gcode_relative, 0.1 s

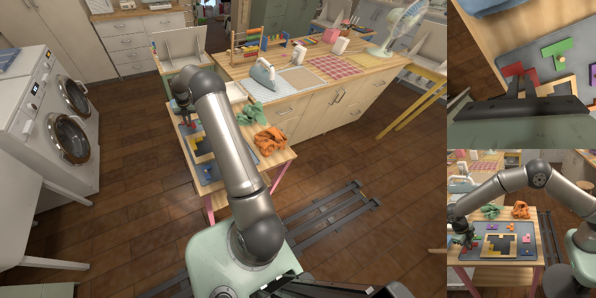R 685 29 63, 0 0 -100, -29 -96 0, 12. Camera 1 120 683, 55 -25 -80, -41 -91 0

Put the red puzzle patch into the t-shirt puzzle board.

G91 G1 X-8.5 Y-4.2 Z3.3 A0.0 B0.0 C-7.5 S0.4
